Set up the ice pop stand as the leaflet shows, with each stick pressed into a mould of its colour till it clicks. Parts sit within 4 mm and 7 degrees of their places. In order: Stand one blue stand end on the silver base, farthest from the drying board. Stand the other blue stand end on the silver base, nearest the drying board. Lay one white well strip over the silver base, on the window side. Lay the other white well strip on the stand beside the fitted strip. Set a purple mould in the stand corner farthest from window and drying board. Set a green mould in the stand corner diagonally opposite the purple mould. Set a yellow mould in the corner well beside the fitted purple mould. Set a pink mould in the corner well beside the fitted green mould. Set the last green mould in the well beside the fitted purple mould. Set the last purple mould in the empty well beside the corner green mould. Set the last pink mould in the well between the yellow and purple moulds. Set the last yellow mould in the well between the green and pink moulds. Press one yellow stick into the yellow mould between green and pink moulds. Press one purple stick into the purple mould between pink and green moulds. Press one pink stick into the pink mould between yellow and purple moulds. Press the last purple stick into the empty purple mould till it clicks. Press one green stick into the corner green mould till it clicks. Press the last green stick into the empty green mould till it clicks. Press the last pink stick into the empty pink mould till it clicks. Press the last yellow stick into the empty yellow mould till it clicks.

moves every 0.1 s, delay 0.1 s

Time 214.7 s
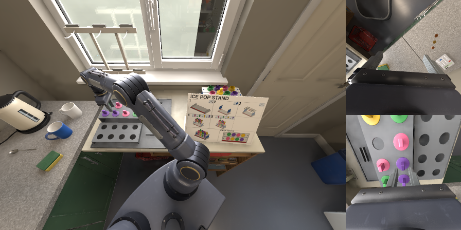C553 R403641373500600499501499400028e464563328 L350593220500600500429500430110e425533196 E455553

R502520500
R502515500
R501510500e495505498
R501505500
hold
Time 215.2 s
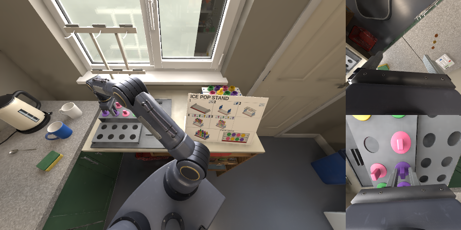C553 R403649373500600500502500400028e462565329 L350593220500600500429500430110e425533196 E455553

hold
R502499500501500500472
hold
hold
hold
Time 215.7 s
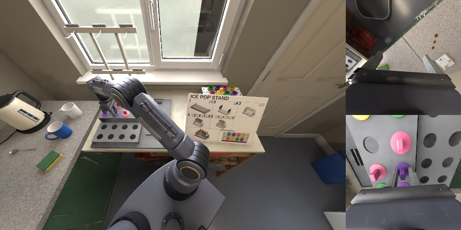C553 R403650373500600500502500400022e462565328 L350593220500600500429500430110e425533196 E455553

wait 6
R502500500
R502500501
hold
hold
hold
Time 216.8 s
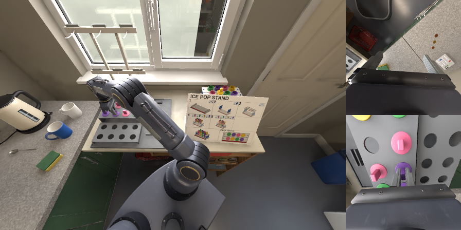C553 R403650373500600500502500400011e462565328 L350593220500600500429500430110e425533196 E455553

R501489500
R502476500
R502461499
R503451500
R509448503
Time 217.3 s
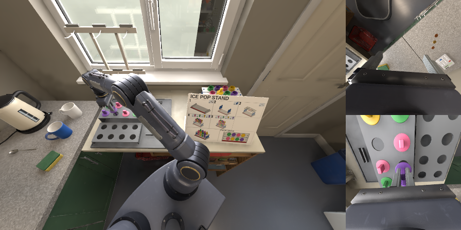C553 R403634373500600501502501400011e465561327 L350593220500600500429500430110e425533196 E455553

R519454506
R533465512
R544478516
R550487518
R551492518
